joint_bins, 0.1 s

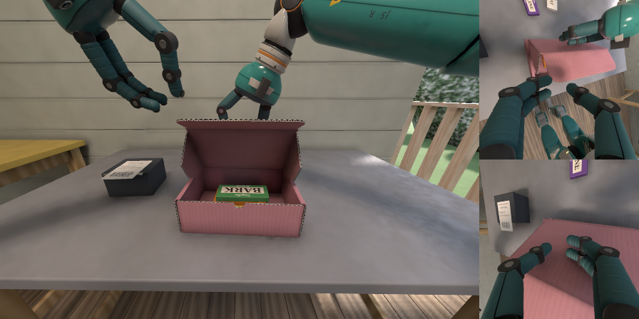R joints 79 33 -46 83 -104 80 -36, 559 11 181, 18 43 -88, 11 -90 -42, 22, tips 0 -20 145, 12 19 147, -12 18 147. L joints 69 61 -32 120 -93 83 -33, 449 109 269, 28 -46 -84, -27 -88 39, 22, tips 0 20 145, 12 -19 146, -12 -20 146. Torso joints 475. Base. Head 0 22. Camera 201 0 266, 93 0 -38, 0 -100 0

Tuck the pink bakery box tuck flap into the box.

128 128 128 128 128 128 128 44 128 128 128 128 128 128 128 128 128 136 116 120 127 120 129 139 45 128 128 128 128 128 128 128 128 128 128 128 128 128 128 128
